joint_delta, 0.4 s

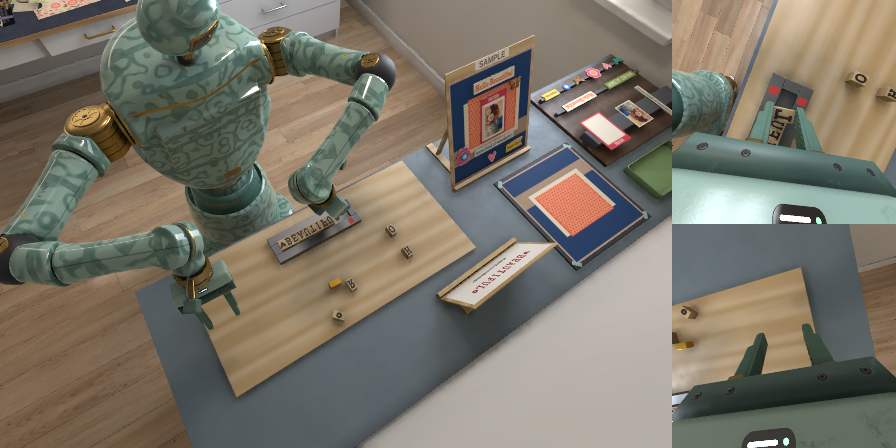R joints 111 51 -88 112 -141 103 38, 588 -239 133, 44 -6 -90, -14 -99 0, 50. L joints 124 19 -113 99 -119 118 -51, 502 143 86, -3 42 -91, 100 7 0, 29. Torso joints 195. Base. Camera 870 -184 913, -35 31 -88, 62 79 3

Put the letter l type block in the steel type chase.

L487507497538462466460490 B500500500
